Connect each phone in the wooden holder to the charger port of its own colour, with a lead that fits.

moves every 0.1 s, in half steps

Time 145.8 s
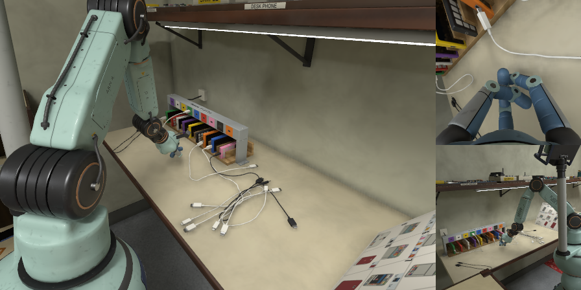C528 R458628475526576560472565429019t500529602i497498638m512484627e446500404

R497514497501480504500
R499506499501488501500
hold
R499500501
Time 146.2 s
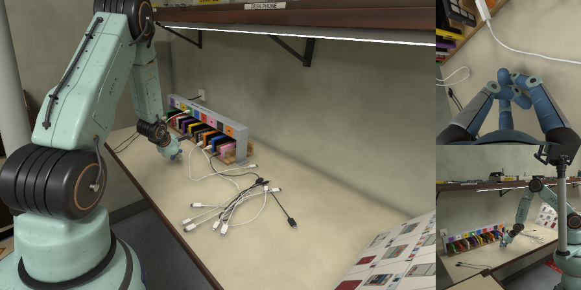C528 R457630474519576562478565427019t500529601i496498638m512484627e448501404

hold
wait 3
R501500501
hold
hold
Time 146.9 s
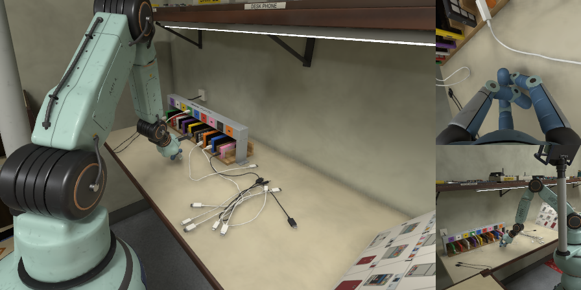C528 R457630475519576562478565427019t500529602i496498638m512484627e448501404

hold
hold
Ri517510508m487516515
Ri518511509m485518515
Rm484517513
